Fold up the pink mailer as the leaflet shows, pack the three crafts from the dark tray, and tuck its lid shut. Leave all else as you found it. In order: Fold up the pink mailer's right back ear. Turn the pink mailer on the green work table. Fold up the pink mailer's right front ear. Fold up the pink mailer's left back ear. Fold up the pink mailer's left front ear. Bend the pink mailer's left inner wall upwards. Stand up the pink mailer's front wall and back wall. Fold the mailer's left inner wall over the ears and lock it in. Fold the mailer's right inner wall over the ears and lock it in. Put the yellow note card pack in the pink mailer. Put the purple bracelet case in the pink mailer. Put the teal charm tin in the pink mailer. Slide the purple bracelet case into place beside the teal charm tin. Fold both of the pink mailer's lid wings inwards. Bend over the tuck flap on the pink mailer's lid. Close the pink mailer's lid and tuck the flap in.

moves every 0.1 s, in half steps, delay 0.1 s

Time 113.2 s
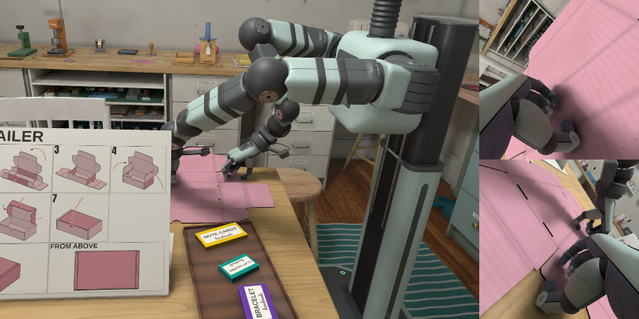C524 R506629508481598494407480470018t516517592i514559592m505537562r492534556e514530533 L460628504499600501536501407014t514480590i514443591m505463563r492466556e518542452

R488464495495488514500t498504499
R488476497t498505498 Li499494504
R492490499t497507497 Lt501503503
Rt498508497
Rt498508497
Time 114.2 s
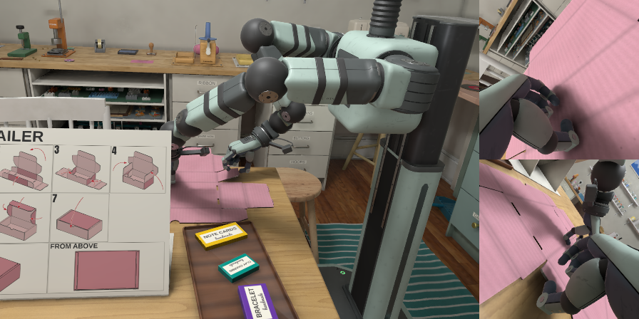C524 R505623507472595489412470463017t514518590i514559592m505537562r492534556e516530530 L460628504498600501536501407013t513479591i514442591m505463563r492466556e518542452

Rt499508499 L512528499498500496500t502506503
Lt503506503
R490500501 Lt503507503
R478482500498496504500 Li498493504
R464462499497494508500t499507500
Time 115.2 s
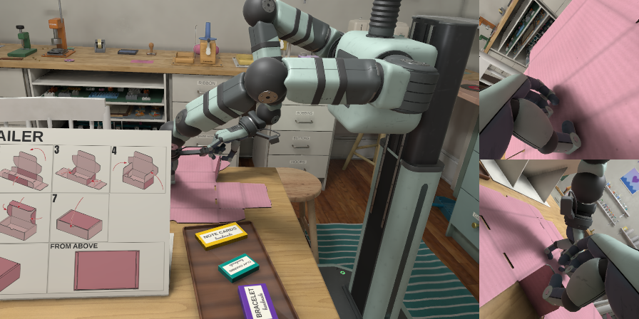C524 R492614507466593484416462461007t513528587i514559592m505537562r492534556e517514539 L459628504498600501536502407017t514481590i514440591m505463563r492466556e518542451

R451540496503510488500t501495503e480530524 Lt501490498i501509498m500500497
R468550501507514483500t501495502 Lt502493500m500500497r500500498
R480552502508514477500t501495502 Lt502496501i500502501r500500498
R492538501506510481500t501496501 Lt502499502i500499502m500500497r500500498
R498518502t500496500 Lt501500503i499497503r500500498
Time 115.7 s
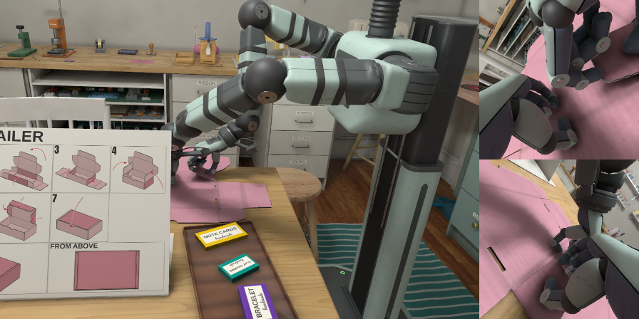C524 R481625505477597492409475467014t514522592i514560592m505537562r492534556e514519542 L460629503499600500536501407008t513476587i515447588m505463558r492466552e519542451

R500506502500502498500 Lt501502503i499497503m500500498r500499498
Rt501497500 Li499496503
Lt501504503m500500501r500499500
Rt501497501 Lm500500502r500500502
Li499495503m500500503
R502502502 Lm500500503r500501502
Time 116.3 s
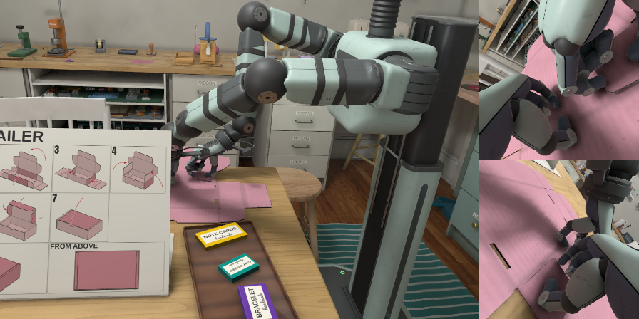C524 R481627506481598493407480469015t514520590i514559592m505537562r492534556e514520542 L460629503499600501536501407008t513476588i515447588m505463556r492465550e519542451

R508484501497496508500 Lr500500502
R516456501494490519500t500497502 Lt501504503m500500502r500500502
R532438501492486521500t500499501
R551438504493486515500t500501500 Lr500500501
R551464506502496496500t500502499 Lm500500501
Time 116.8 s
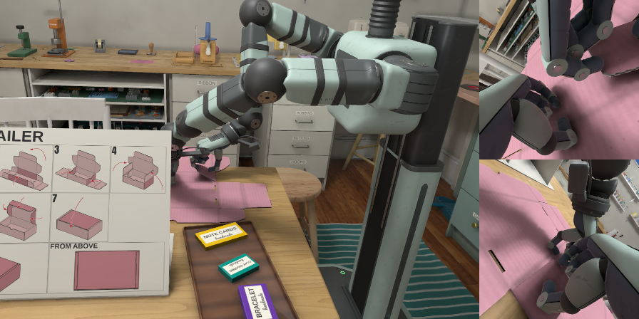C524 R484620505472595489411470465018t514518592i514559592m505537562r492534556e515516543 L460629503499600501536501407008t513476587i515447588m505464560r492466553e519542451

R535496507510512473500 Lr500500501
R523516508514524459500
R519520508514526455500
R515516507509520467500
Lm500500501
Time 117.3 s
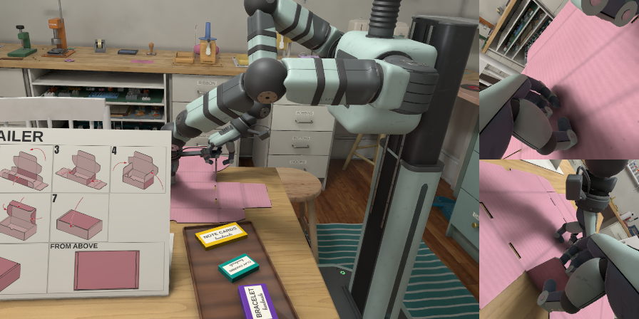C524 R494618507493600497404493473016t514519591i514559592m505537560r492534556e518509544 L460629503499600501536501407008t513476587i515447588m505464561r492466554e519542451

R503510506502502496500
hold
Ri500499500m500500505
Rt500504500i501496500m500500504 L510514501
Rt500505500i501495500 L510502501
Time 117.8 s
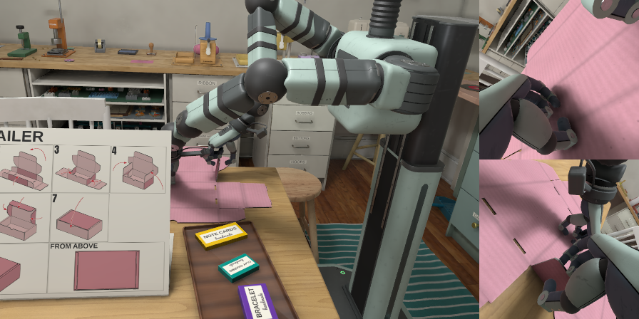C524 R495618508500600500403500477015t514520591i514558592m506536559r492534556e518509544 L460629503499600501536501407008t513476587i515447588m505464562r492466554e518542451

R500508504i501495500 L508490501
Ri500495500 L506480501
Rt500502500i500495500 L502470502m500500501r500501501
Rt500502500i500495500 L502468502i500499500
Rt500503500i501495500 L502478502r500500501
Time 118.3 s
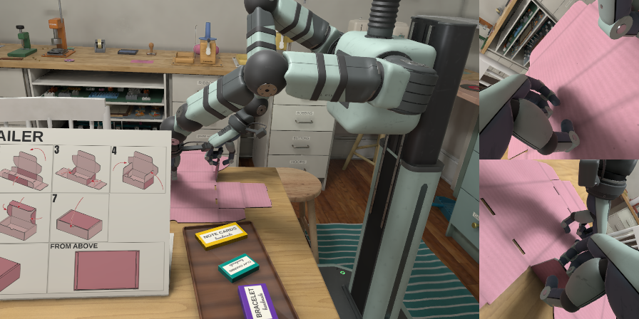C524 R495618508500600500403500477005t515525591i515550592m506535559r492534556e518509544 L461625504500600500536500407014t514480590i514442591m505464562r492466555e519538450

R502506504t500503500 L500490500
R502504504t500503500i500500499
Rt500504500
Rt500504500
Rt500504499
